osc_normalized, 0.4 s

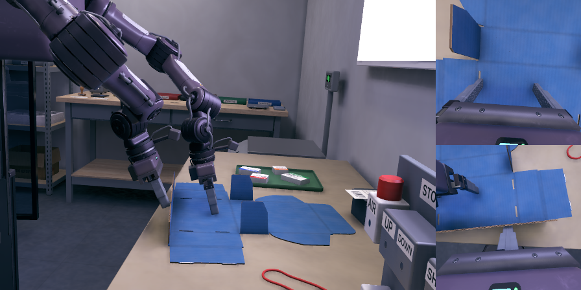R 363 -90 64, 42 1 -91, 2 -100 0, 0. L 485 61 17, 26 1 -96, 3 -100 0, 109. Base. Camera 440 -1073 408, 4 98 -20, 100 -3 6

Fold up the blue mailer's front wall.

[0.203, 0.003, -0.134, 0.000, 0.000, 0.000, 0.99, 0.000, 0.000, 0.000, 0.000, 0.000, 0.000, -0.99, 0.000, 0.000, 0.000]
